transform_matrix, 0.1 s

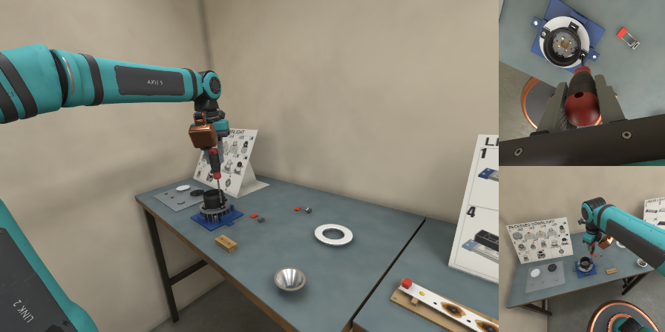R 476 198 221, 1 1 -100, 77 -64 0, 31. Camera 175 -485 399, 51 81 -28, 83 -55 -11
matrix: 0.641 0.768 0.010 0.476 0.768 -0.641 0.013 0.198 0.016 0.000 -1.000 0.221; gripper: 0.031

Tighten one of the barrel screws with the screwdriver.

matrix: 0.630 0.777 0.009 0.476 0.777 -0.630 0.012 0.198 0.015 0.000 -1.000 0.220; gripper: 0.022
